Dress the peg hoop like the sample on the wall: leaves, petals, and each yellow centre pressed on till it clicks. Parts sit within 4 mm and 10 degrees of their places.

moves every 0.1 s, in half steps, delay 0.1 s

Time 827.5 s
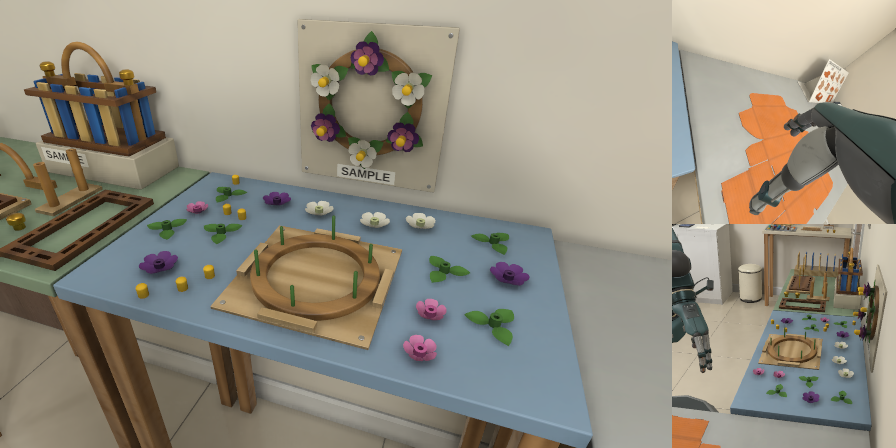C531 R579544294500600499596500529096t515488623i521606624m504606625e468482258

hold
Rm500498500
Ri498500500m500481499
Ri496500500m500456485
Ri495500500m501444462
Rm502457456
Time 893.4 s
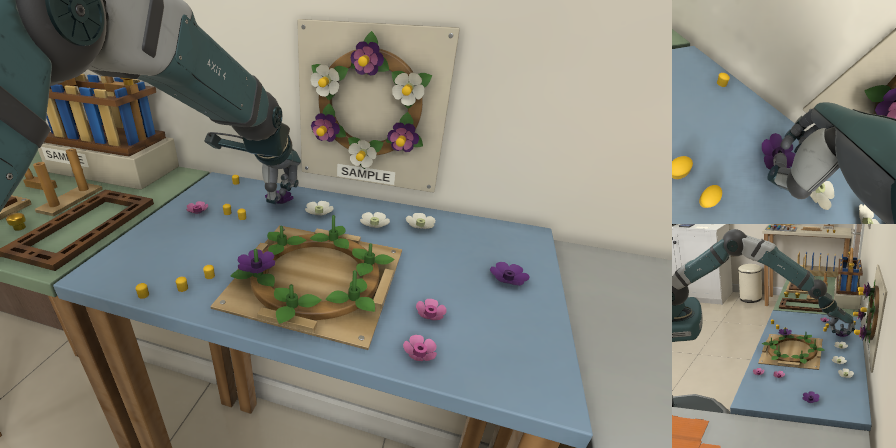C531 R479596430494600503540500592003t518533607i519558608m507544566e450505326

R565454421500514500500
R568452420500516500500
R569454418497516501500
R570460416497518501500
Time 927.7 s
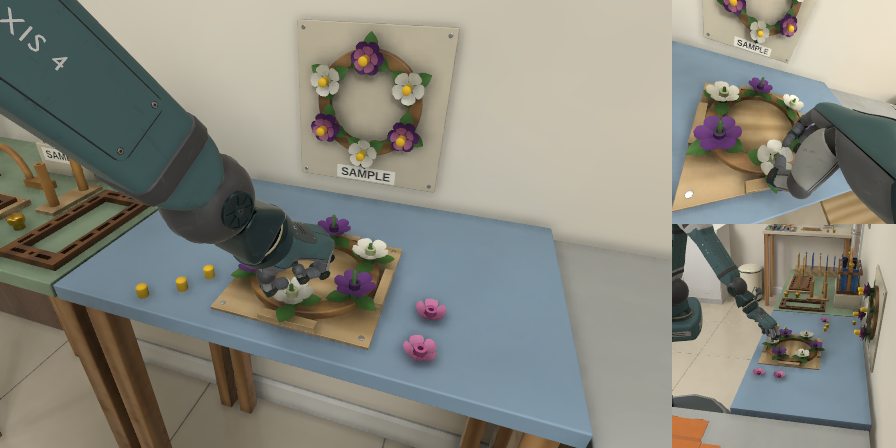C531 R490586355485596522583500555008t518531606i518563608m507544573e439474275

R581480499488498493500m500500501
R597488497486496492500
R601500497485496489500
R601514497485494489500
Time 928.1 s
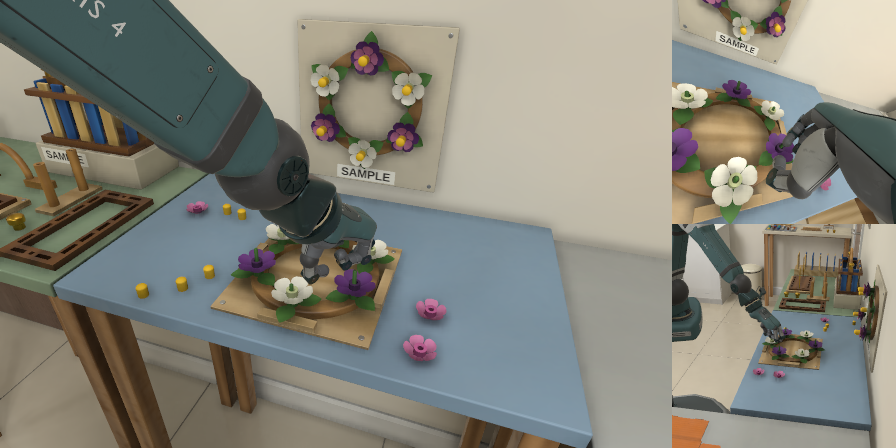C531 R506582355490598515583500556009t518530607i518564608m506544574e444475278

R599526496485490489500
R593534495488490488500
R582538495489490489500
R565536495492494492500
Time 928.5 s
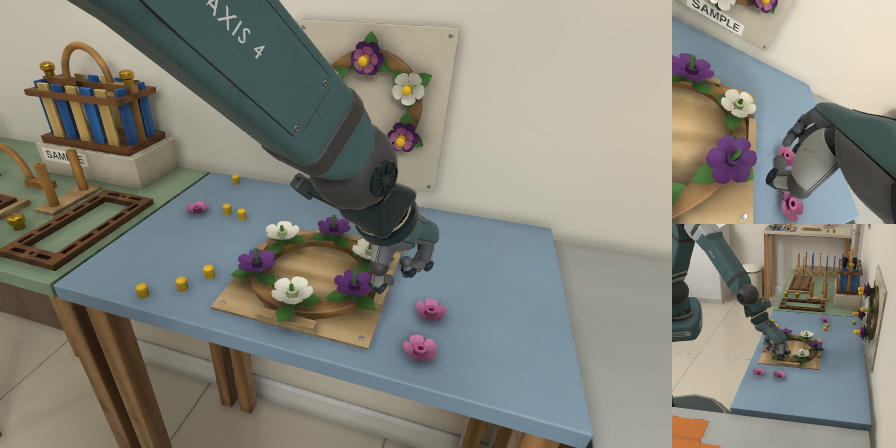C531 R526587354496600504579501561009t518530607i518564608m506544574e456480286

R547528496
R528516496499502497500
hold
hold
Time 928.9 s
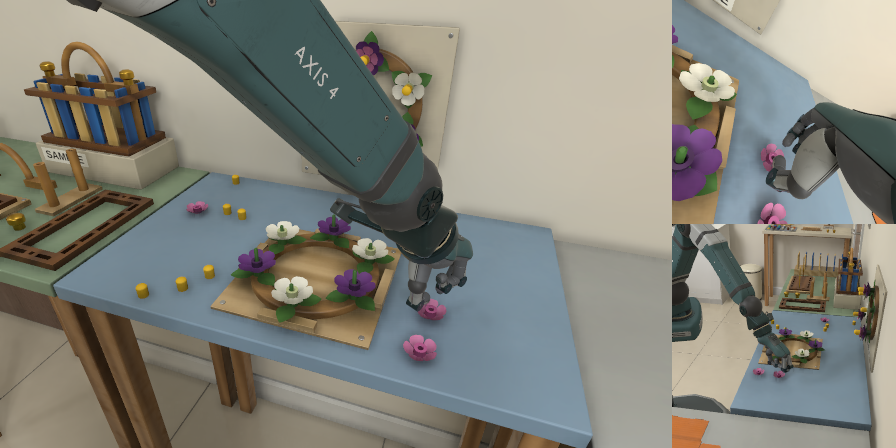C531 R536593354500600500578501563009t518530607i518564608m506544574e464484290

R500500500
hold
R500506500500500500500
R498518499
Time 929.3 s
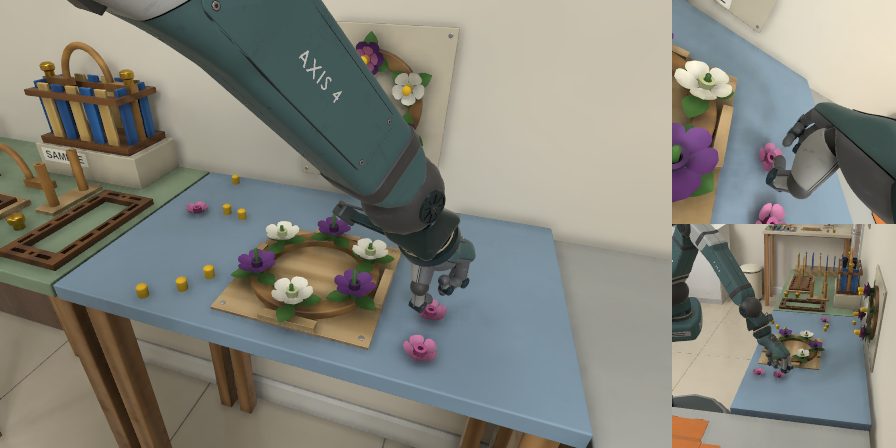C531 R537593353500600500578500563009t518530607i518564608m506544574e464484290

R498524499
R499524502
R499520502
hold
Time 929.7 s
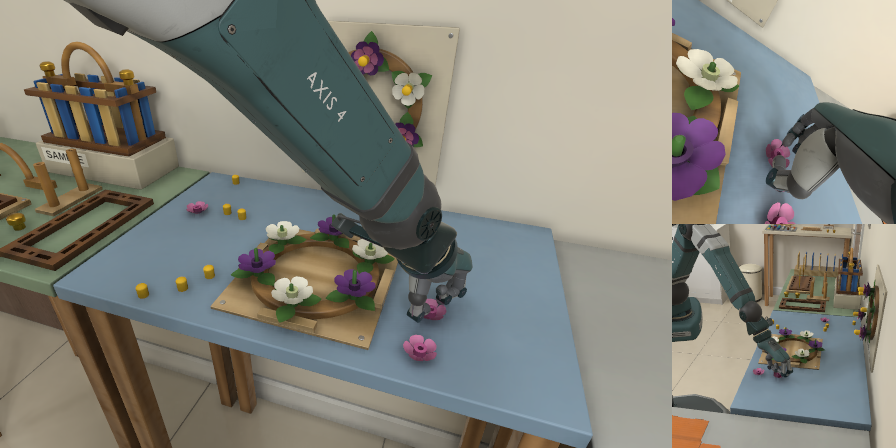C531 R537598353500600500578500563009t518530607i518564608m506544574e466486291

hold
Rt499505500i500495500
hold
Rt500503500
Rt500497500i500495500
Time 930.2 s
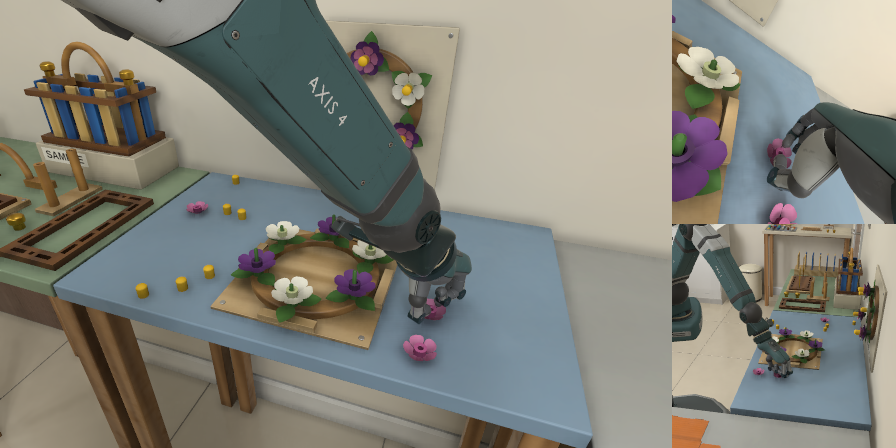C531 R537598354500600500578500563004t517533606i518560608m506544574e466486292

Rt500499500i500499500
Rt501502499i501497499m500500498
Rm500500497
Rt501504499i501497499m500500497
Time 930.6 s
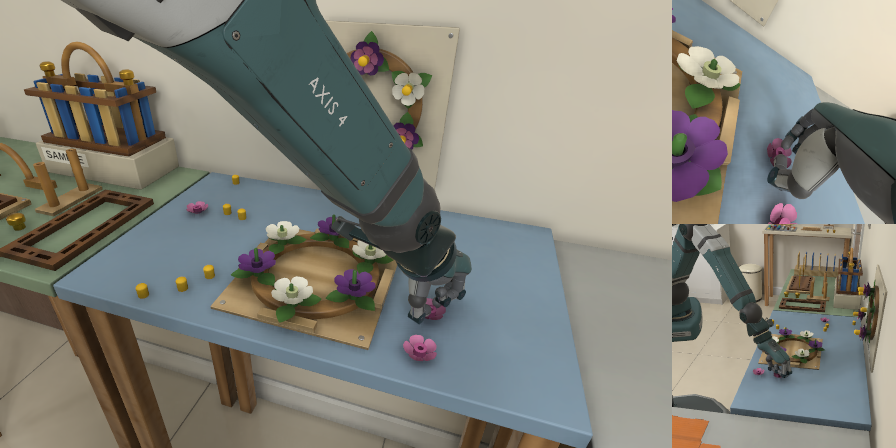C531 R537598354500600500578500563004t517532606i518559608m506544574e466486292

Rt500503499i500496498m500500497
Rm500500497
Rm500500497
R498500499
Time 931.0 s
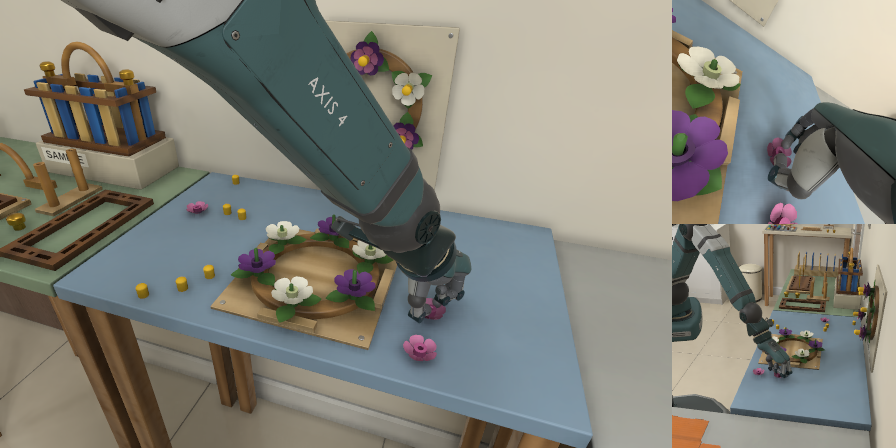C531 R537598354500600500578500563003t518533606i518559608m506544570e466486292

R489488500500498500500m500500497
R476472505500496500500
R452450510500492500500
R431438515500488500500t500503498m500501498
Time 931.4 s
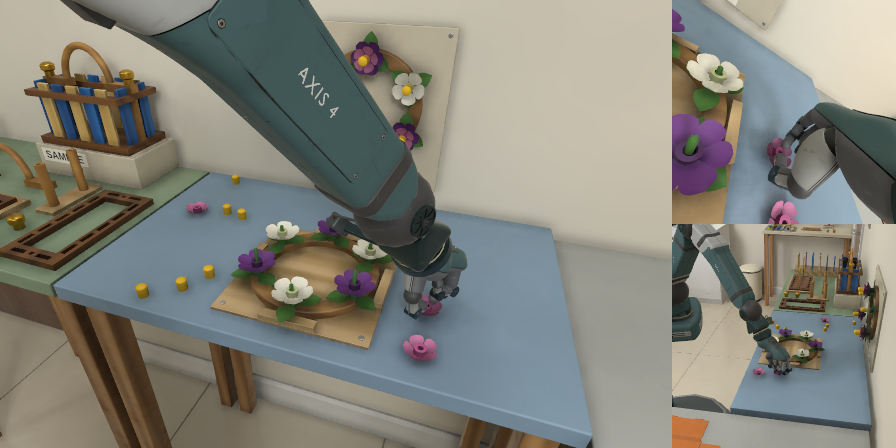C531 R534596354500600500577500564003t518533606i518559608m506544566e464484291

R420438516500486500500
R424444516500486500500
R442458515500490500500
R460472512499492502500
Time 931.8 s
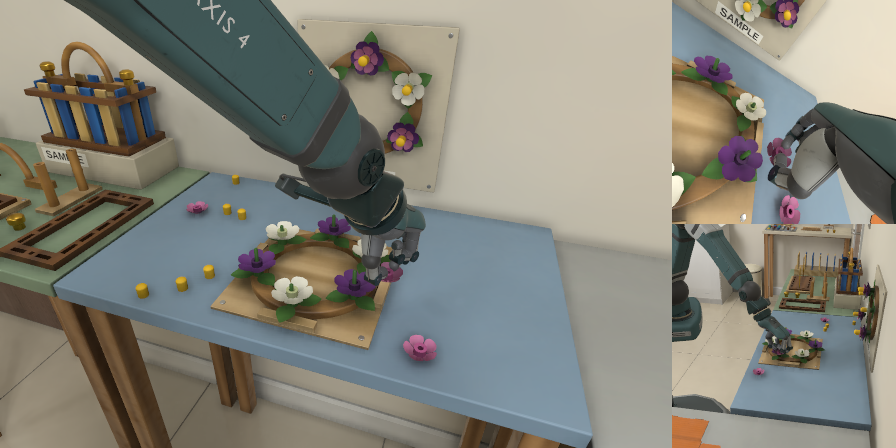C531 R519583357501600500571499571004t518533606i518559608m506545564e452478284

R478488506
R492496503
hold
hold
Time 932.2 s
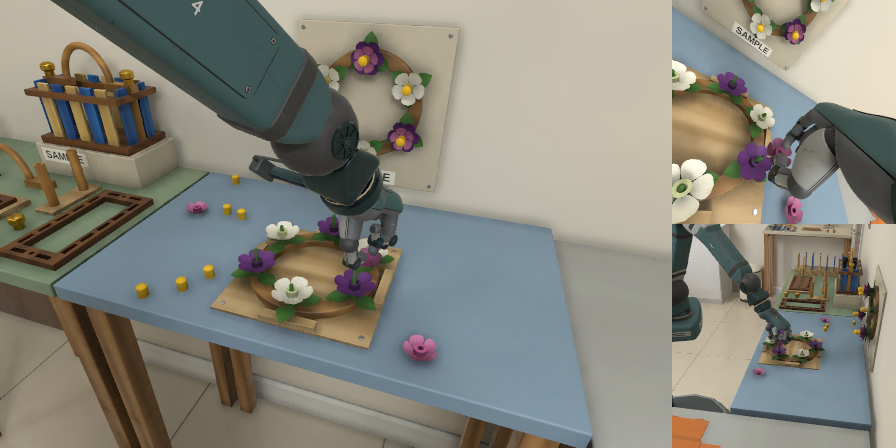C531 R514580358500600500568500573004t518533606i518559608m506545564e448476282

R488504502500498500500
R478508502500496500500
R480512502m500500501
R490516502
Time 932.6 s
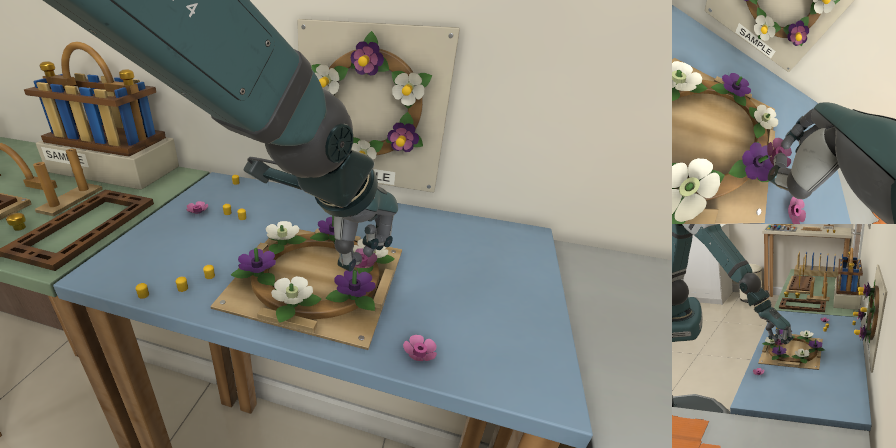C531 R512580358500600500567500574004t518533606i518559608m506545564e447476282

R497520501i501497498
R500522500
R500524500504504502500
R500522500505508504500t499502499
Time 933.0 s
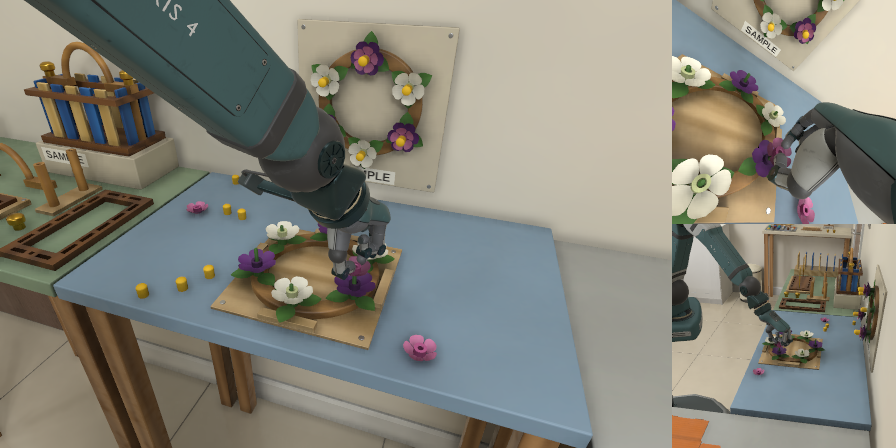C531 R511584358500600500567500574004t518533606i518559608m506545565e448477283

R500514500
Ri500497499m500499501
Rt500501499m500499502
hold
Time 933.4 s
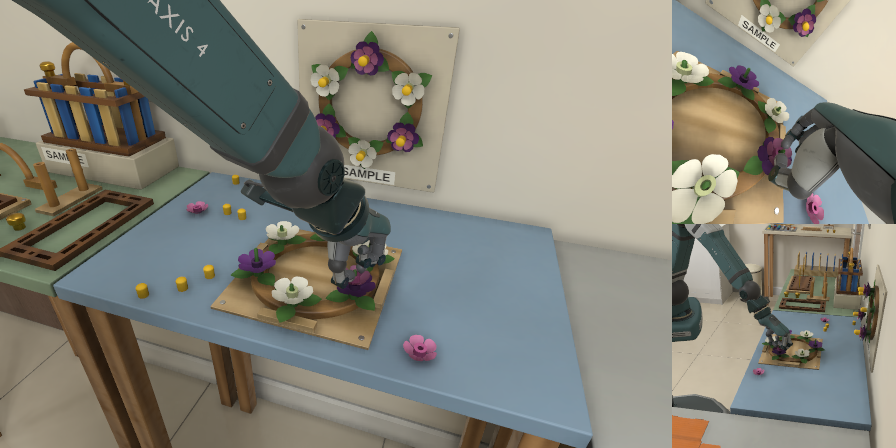C531 R511588358498600502569500572003t517533606i519559608m506545565e450477284

R500500500500498500500
R500500500495492496500m500500501
R500500500493484491500
R499500502491480490500
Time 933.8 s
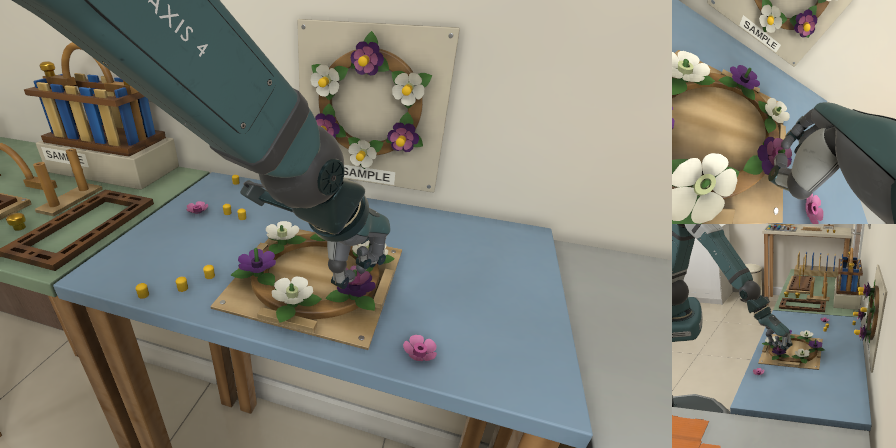C531 R511588358499600501568500574003t517533606i518559608m506544567e450477285

R499498502491482490500
R499498502494488493500
hold
R500500500500500500500
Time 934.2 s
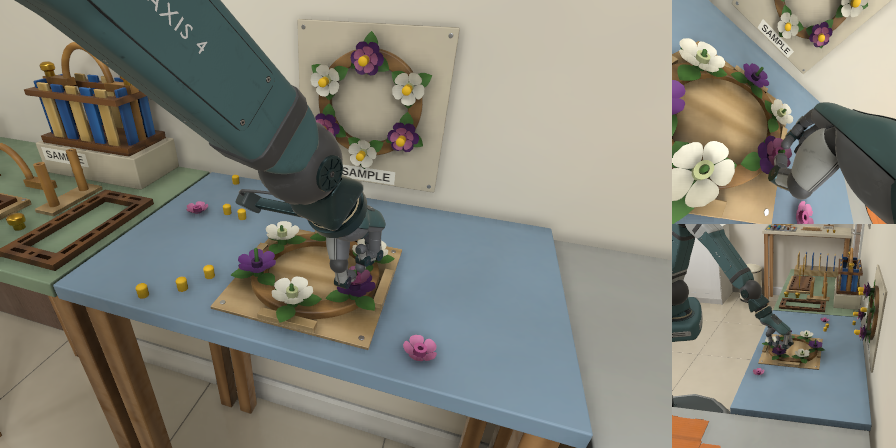C531 R511587358506600495558500581003t517533606i518559608m506544567e449477285

hold
Ri500498499
Rt500501500i500499500
Rt500499500i500501500
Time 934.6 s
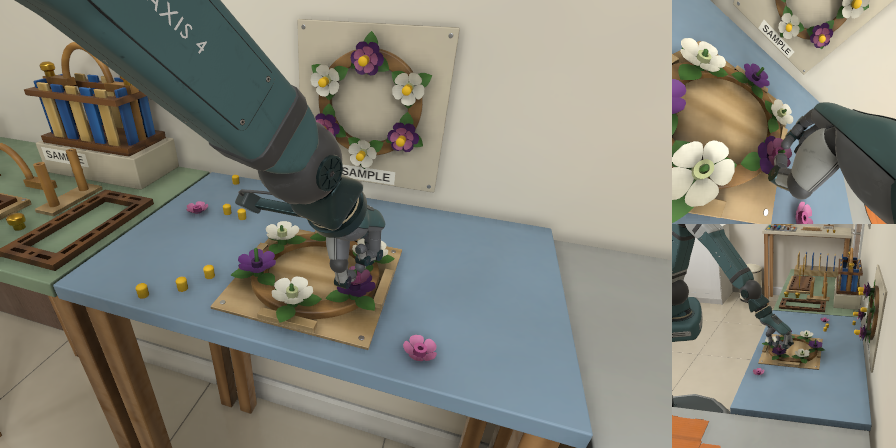C531 R511587358506600495558500581003t517533606i518559608m506544567e449477285

Rt500498500i500502500
hold
Rt500499500i500502500m500500502
R500498500m500500505
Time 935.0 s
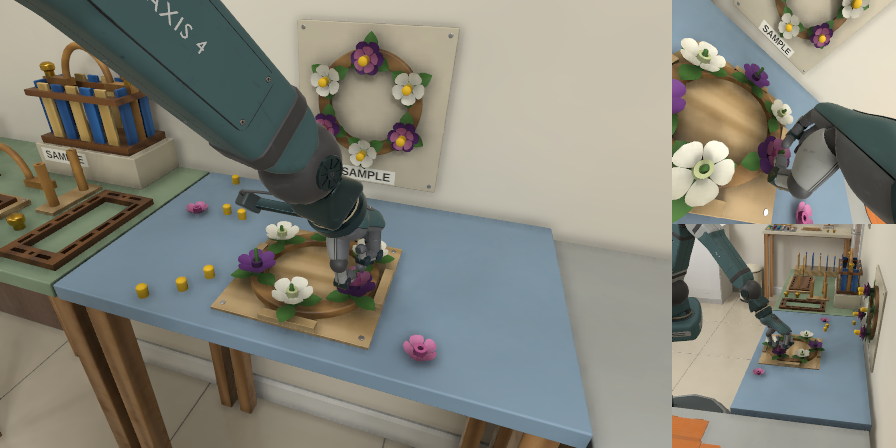C531 R511587358506600495558500581005t517532606i518561608m506544568e449477285

R498484499m500500505
R502472496t500498500i499503500m500500504
R513482484501510503500
R528500470504520506500m500500502
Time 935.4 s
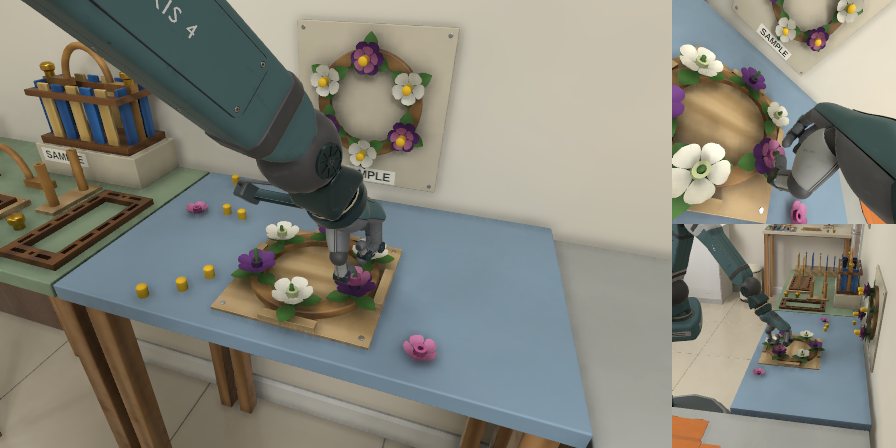C531 R511584358506600496559500581007t517531606i518563608m506543573e448477283

R537516457508526508500m500500501
R542524450508530508500
R543528449510532508500
R546528448510534508500
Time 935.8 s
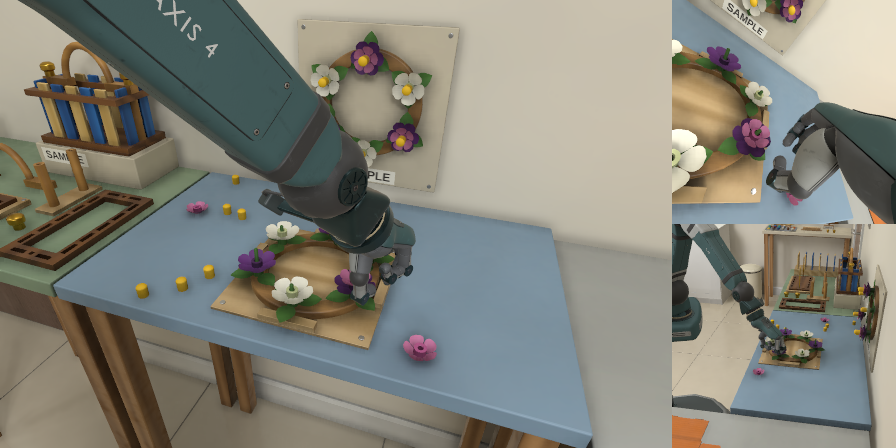C531 R518587349500600500574500568009t517530606i517564608m506543574e450477282

R545524445510534508500
R544522447510532506500
R537516457507524503500
R529512467504516502500
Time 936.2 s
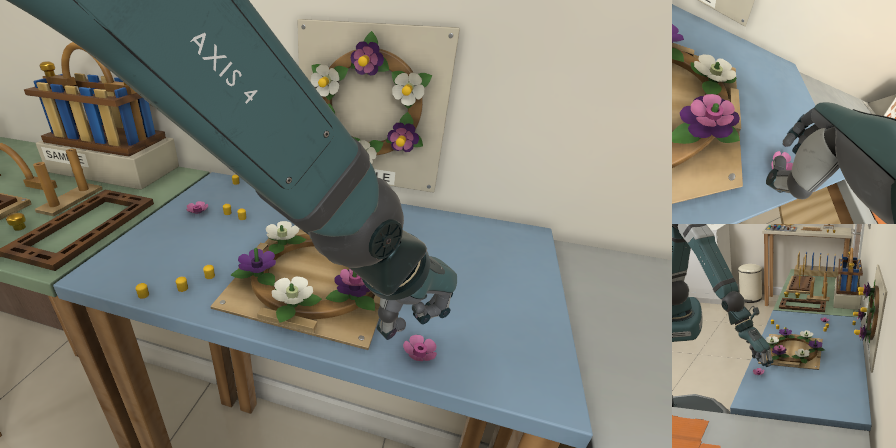C531 R527592339495600508588500548009t517530606i517564608m506543574e455478281

R517506481
R506500492
hold
hold
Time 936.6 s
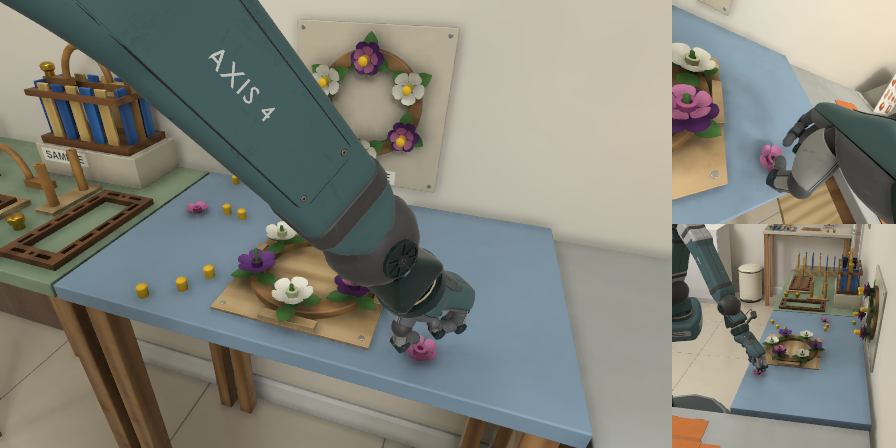C531 R530593336495599509590500544009t517530606i517564608m506543574e457479281

hold
hold
R499512502
R499524502
R499528502
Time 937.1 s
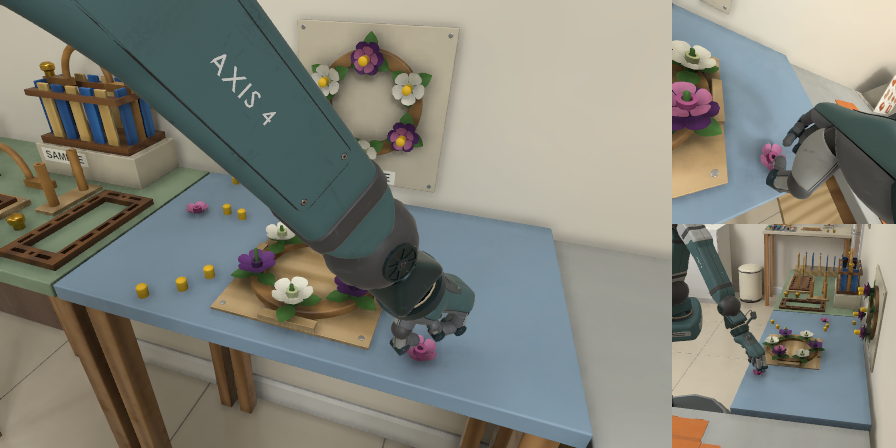C531 R530595336495599509590500544009t517530606i517564608m506543574e457479281

R499524502
hold
R497506501
Rt500504500i500496500
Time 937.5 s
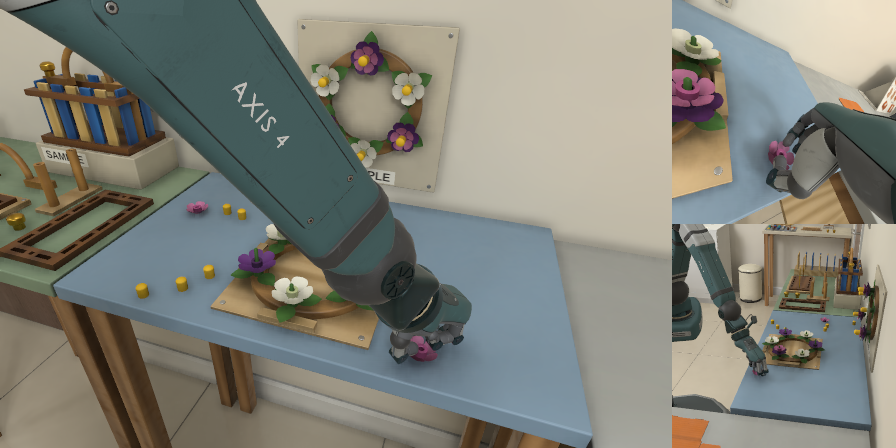C531 R530598337495599510590500544008t518530606i518564607m506543574e460480283

hold
R500504500i500496501
Rt500498501i500496501
Rt500498500i500500501
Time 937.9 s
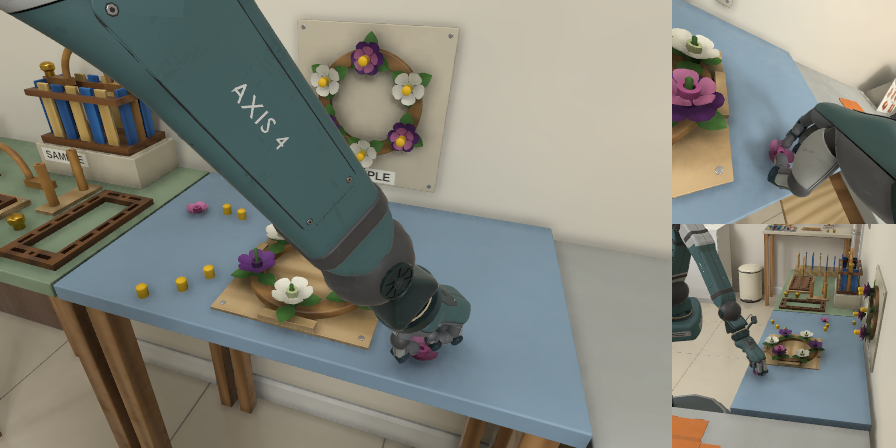C531 R530598337495599510590500544003t518533606i518560608m506543574e460480283

Rt500501499i500499499m500500499
Ri500499499m500500497
Rt500503499i500497499
Rm500500497
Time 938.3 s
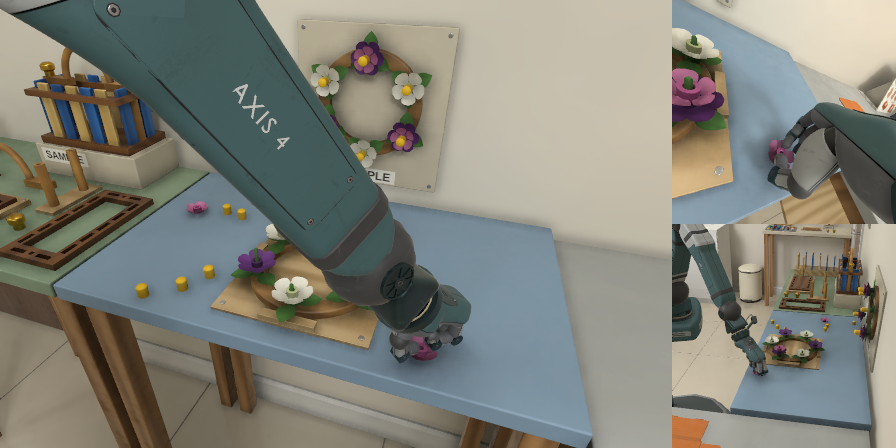C531 R530599337495599510590500544003t518533606i518559607m506543572e460480283

Rm500500497
Rm500500497
R497500501
R489486506500496500500m500500497
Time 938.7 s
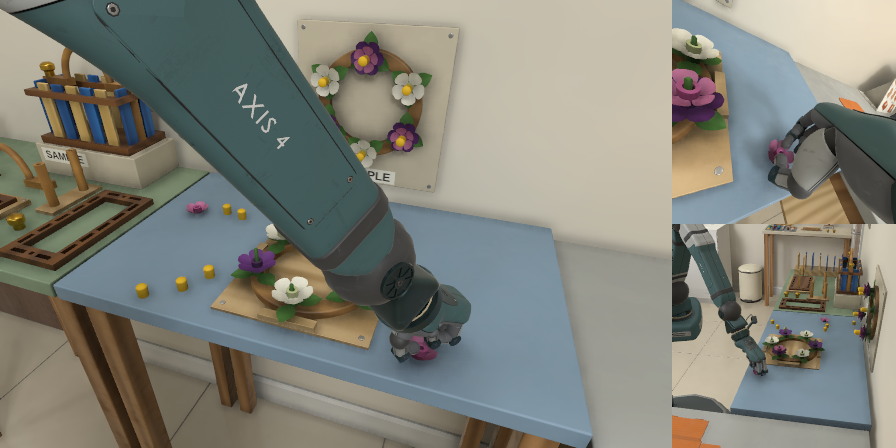C531 R530598337495599510590500544003t518533606i518559608m506544569e460480283

R477468514500494500500
R456448532500488500500
R438436546500482500500i501496498m500501498
R425436555500478500500
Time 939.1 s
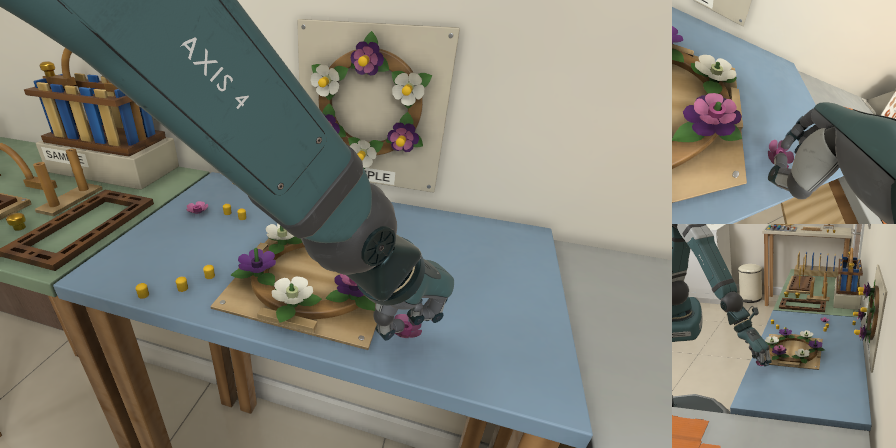C531 R523591341495599509587500550003t518533606i518559608m506544566e454478281

R416442560500476500500
R411456567499474502500
R408470570499474502500
R403482572502472501500
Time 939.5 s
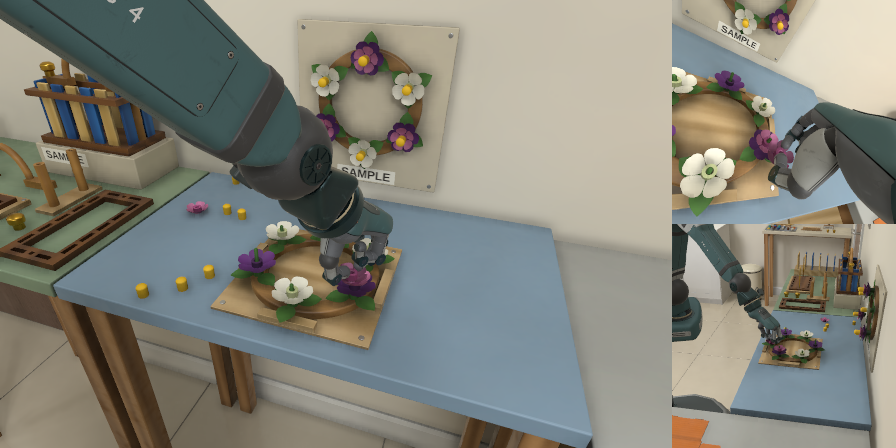C531 R506580353494600507577500564004t518533606i518559608m506545565e443474276

R401492571502472501500
R404500570500472500500
R411506567499476502500
R431508551501482503500
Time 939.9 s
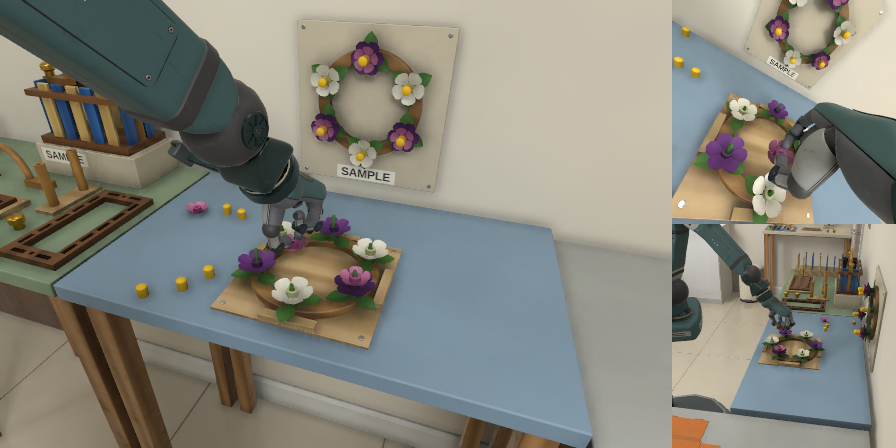C531 R487579366493600506562500578004t518533606i518559608m506545565e439474277

R450508536502488501500
R473504519
hold
hold
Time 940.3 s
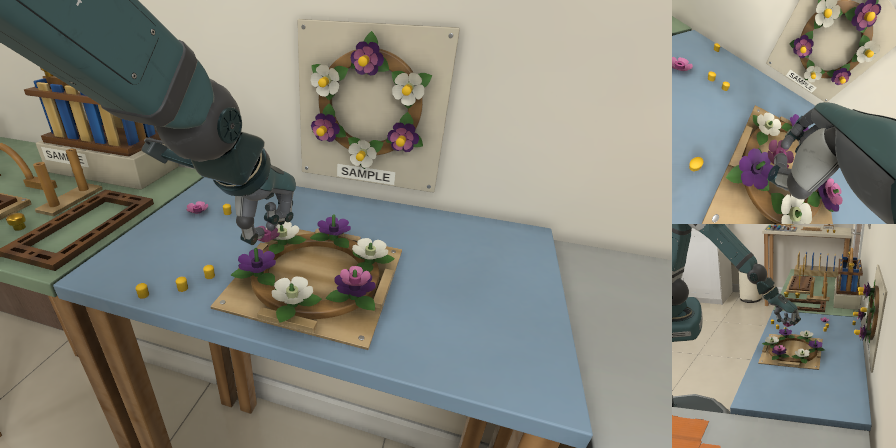C531 R479580372492599506557500582004t518533606i518559608m506545565e439475281

hold
hold
hold
R489506495500498500500
R480512492500496500500
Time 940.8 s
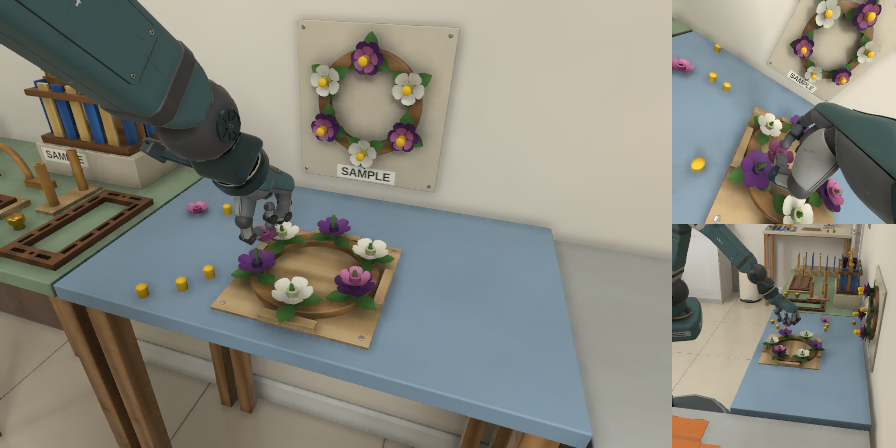C531 R479580373491599506557500582004t518533606i518559608m506545565e439475281

R482516492i500497498
R493516497
R498520499501504503500m500500501
R501518498504510506500
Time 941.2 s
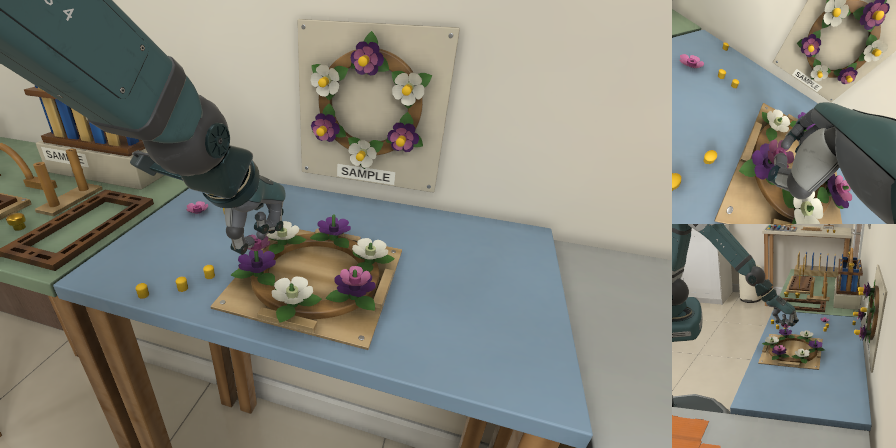C531 R476583371491599506555500583004t518533606i518559608m506545565e439475281

R501514498508518512500
R501508498511526515500
R501506498515528517500
R502506496517528516500
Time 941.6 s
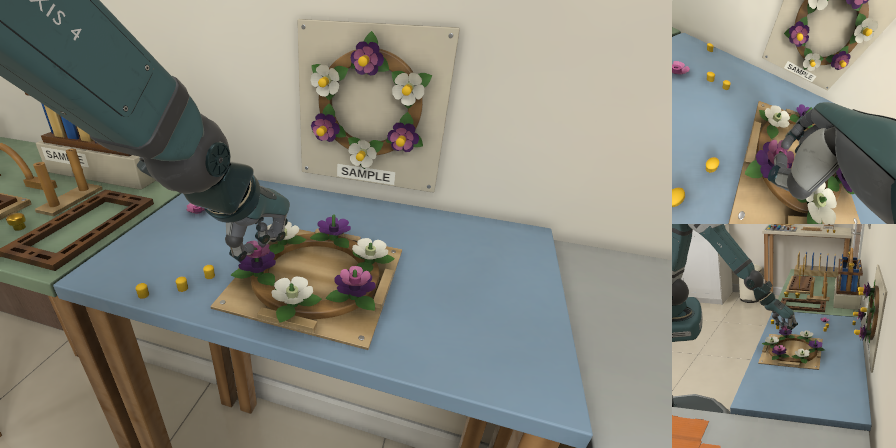C531 R476586371484598514567500574003t518533606i518559608m506545566e439475282

R502506496517528516500
R502506496517526516500
R501508498516522513500
R501508498515518511500
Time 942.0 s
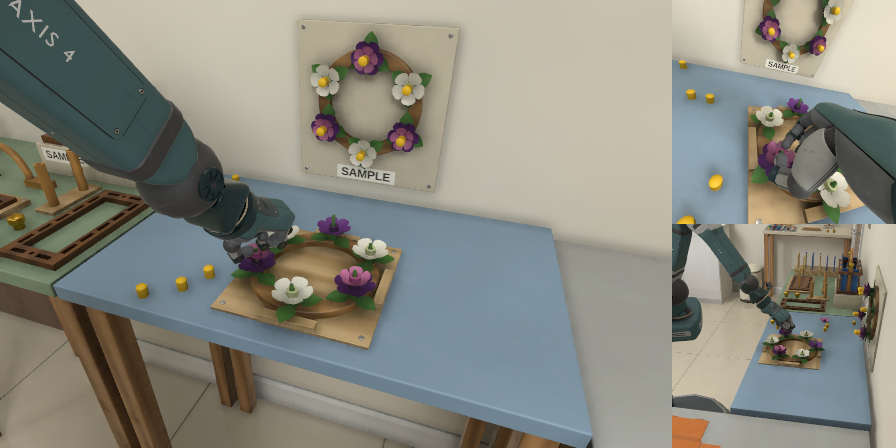C531 R475587371477593530580500560003t518533606i518559608m506545566e439475282

hold
R500502500
hold
R500500500500500500500
Rt500501499i500498499
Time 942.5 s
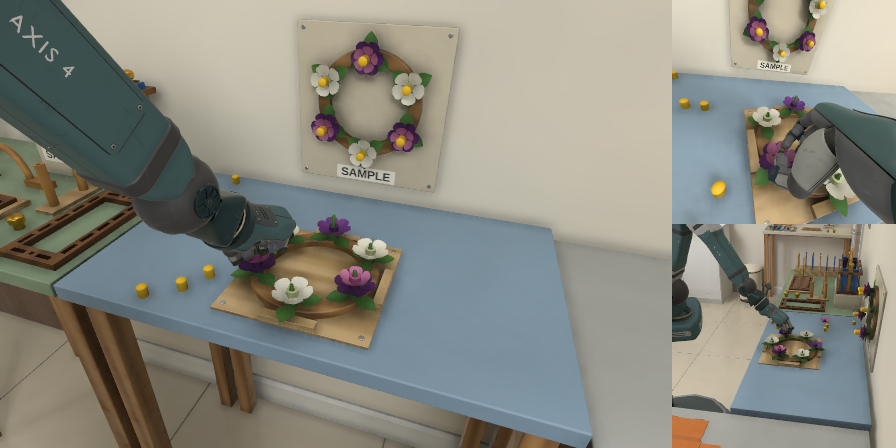C531 R475588371476590537584500555003t518533606i518559608m506545566e440475282

Rt500501500i500499500
R500498500t500499500i500501500
R500484500t500498500i500502500
R498470504t500499500i500501500
R487476521499492497500t500497500i499504500m500499503
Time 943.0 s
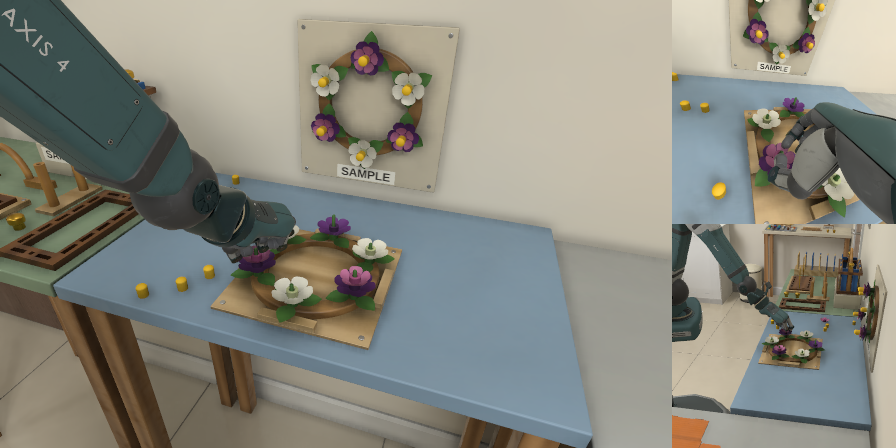C531 R475585371476590537584500555005t517532606i518560608m506545566e439475281

R472492540493482495500m500499505
R462506556490474494500m500500506
R459510561489470491500i500501500m500500505
R456512564489468489500m500500504
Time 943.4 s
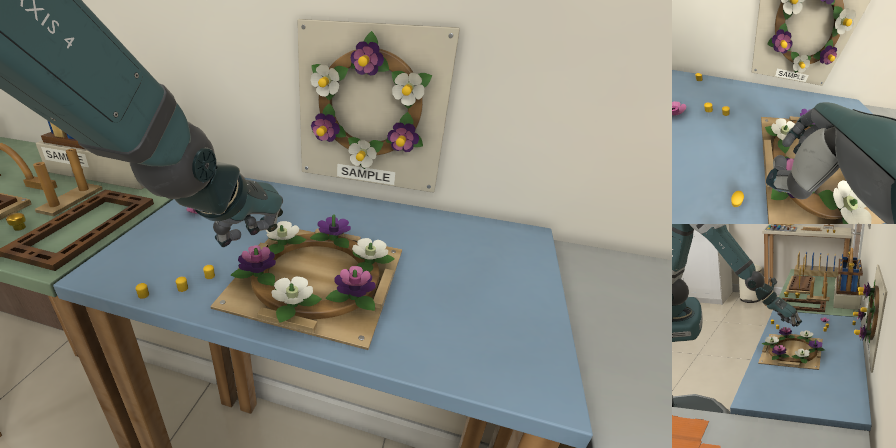C531 R470584380475593528576500566009t517530606i518564608m506544571e439475284

R456514564489468489500m500500502
R454514563490468487500m500500501
R454514563490466487500
R454514563491466485500
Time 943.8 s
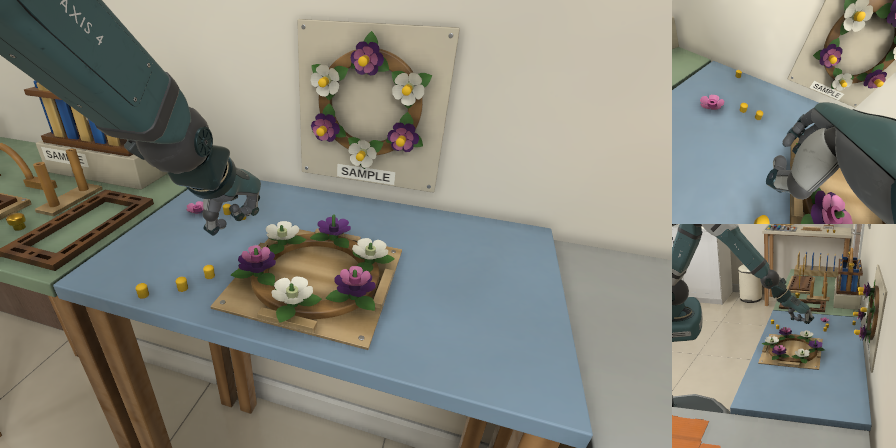C531 R461587393479597515558500582009t518530606i518564608m506544574e440479294

R456514564493468486500
R457512562495468487500
R455512561495468485500
R455510561495468485500
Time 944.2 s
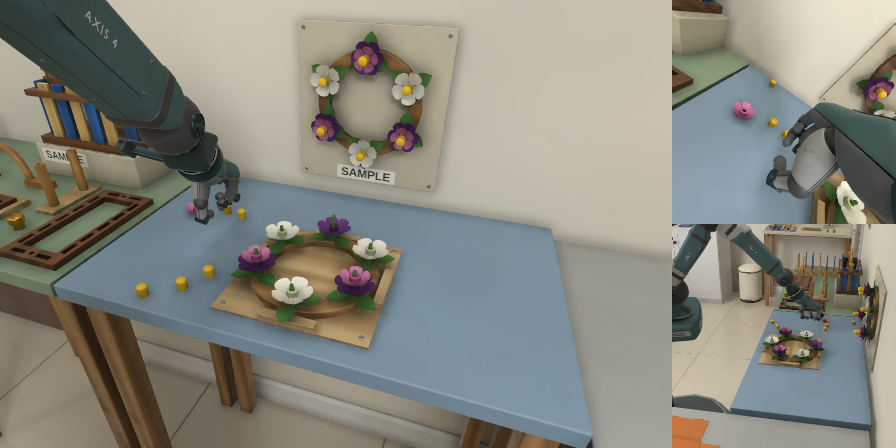C531 R452590405487599505537500593009t518530606i518564608m506544574e439484305

R455510561495468485500
R455510561497468486500
R456508560499472487500
R465506548501482492500
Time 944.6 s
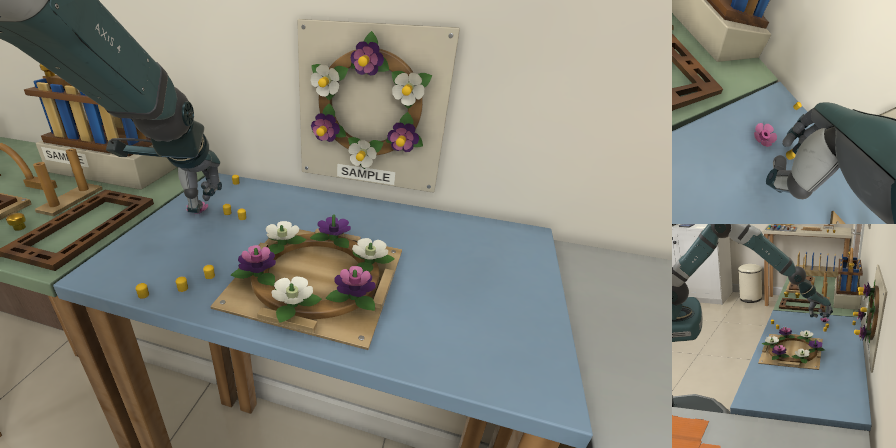C531 R444593418498600500514501599009t518530606i518564608m506544574e436490315

R475504535501492498500
R486502518
hold
hold
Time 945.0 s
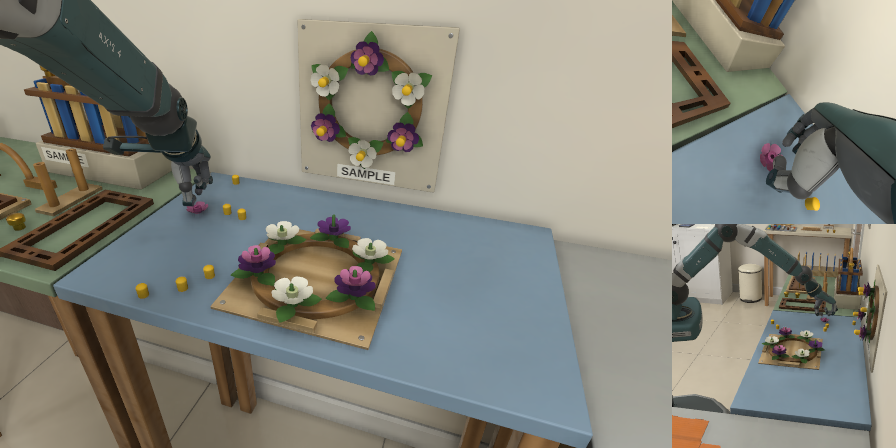C531 R439593424500600500508500600009t518530606i518564608m506544574e435495320

R500500500
R500502500
R500512500
R500522500
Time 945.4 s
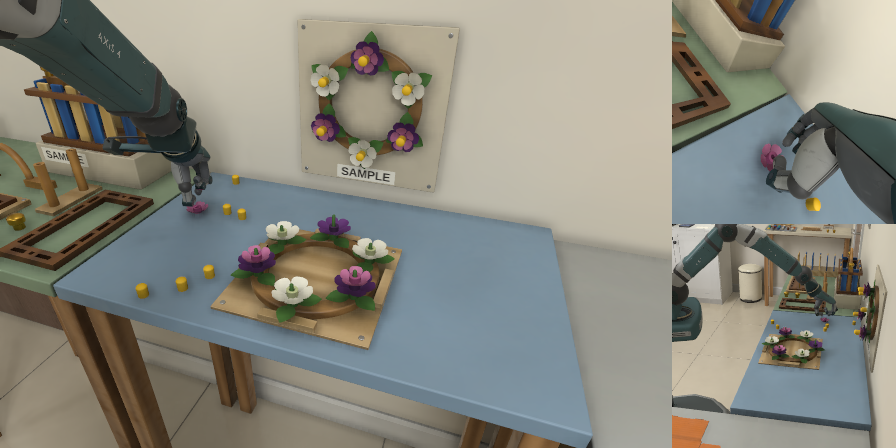C531 R439594424500600500508500600009t518530606i518564608m506544574e435495320

R500526500
R501522498
R501512498
hold
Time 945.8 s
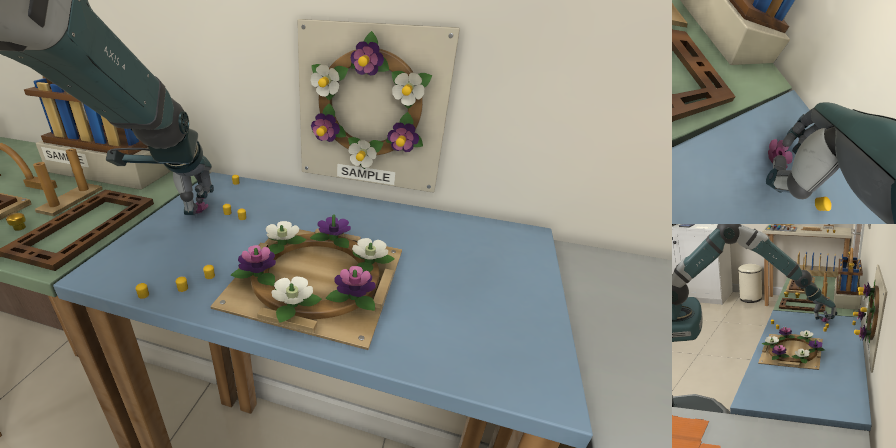C531 R439598424500600500509500600009t518530606i518564608m506544574e435497322

Rt500504500i500495500
Rt500504501
hold
R500504500t500500501i500496501
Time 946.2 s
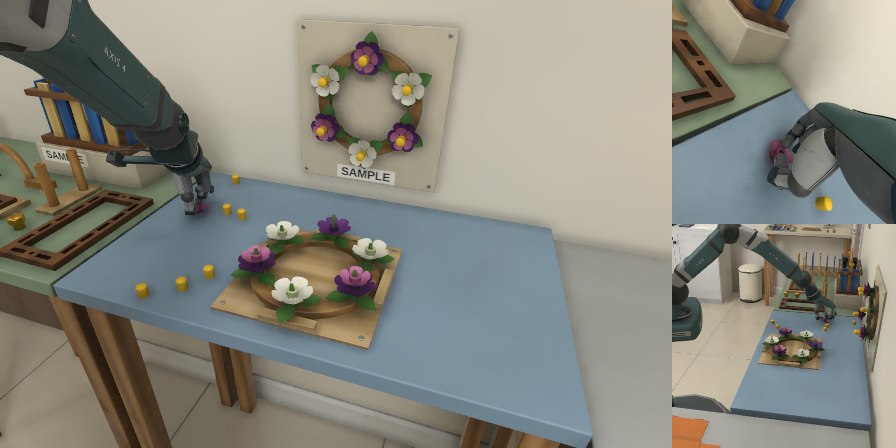C531 R439598424500600500509500600004t518533606i518560607m506543574e435497322

Rt500499499i500499499
Rt500502498i500498499m500500497
hold
Rt500504498i500497499m500500497
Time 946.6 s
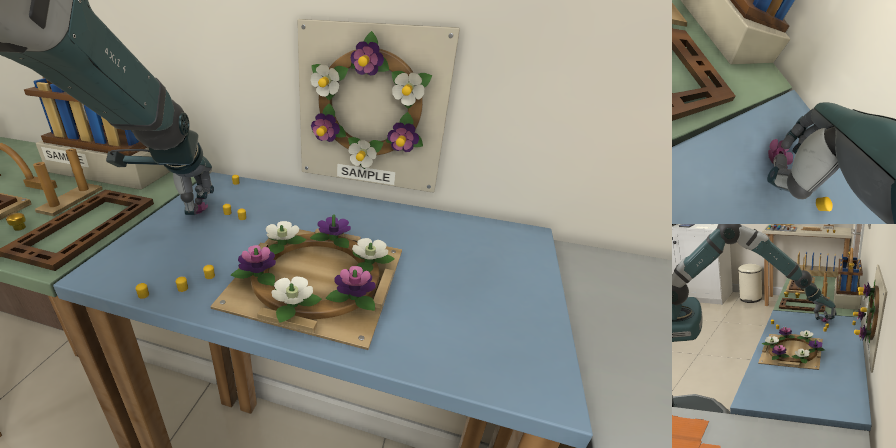C531 R439598424500600500509500600004t518532606i518559607m507544572e435497322

Rt500503499m500500497
hold
Rm500500497
R503500499
R510484496m500500497
R526466489500504500500
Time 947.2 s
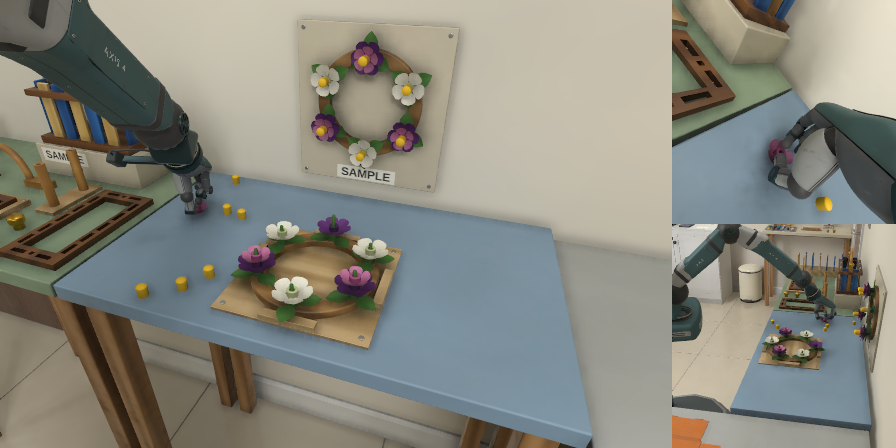C531 R439598424500600500509500600004t518533606i518559608m507544568e435497322

R553456477500510500500
R581458467500516500500m500501498
R596462462500518500500
R599468459500518500500
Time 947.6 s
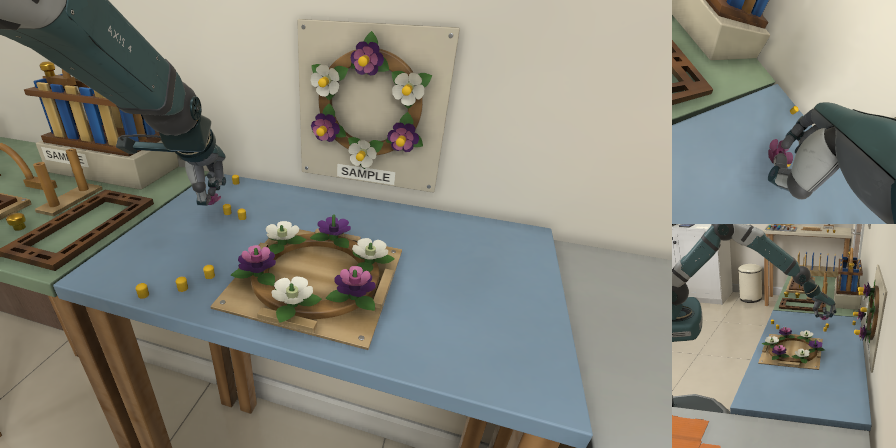C531 R450591420500600500515500599004t518533607i518559608m507544565e438492316

R602472458500520500500
R605476457498520499500
R605478457498520499500
R603482456500520500500
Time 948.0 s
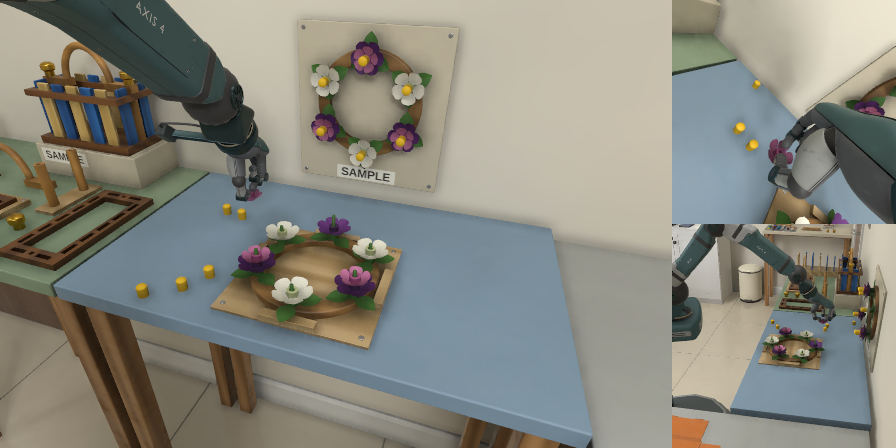C531 R470584411500600500529500596004t518533607i518559608m507545564e444488310

R605482457500520500500
R605486457498520499500
R602488458500518500500
R592492460501518498500
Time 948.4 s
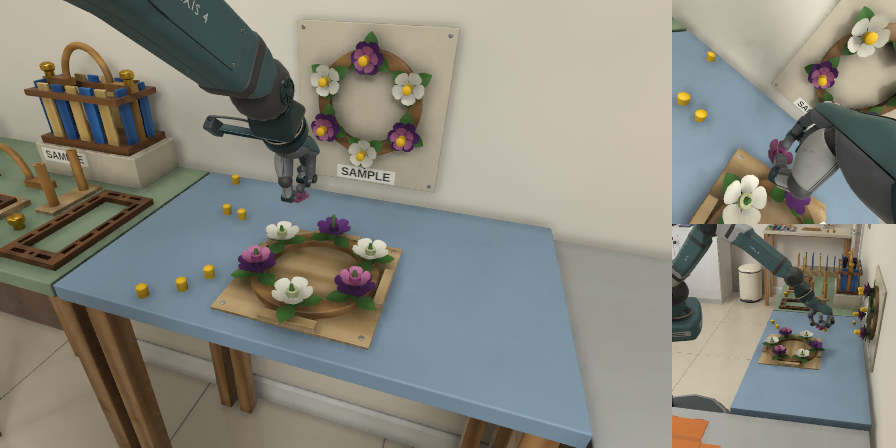C531 R491581403499600500543500590004t518533607i518559608m507545564e450486305

R571494471500514500500
R547498481500508500500
R524500488
hold
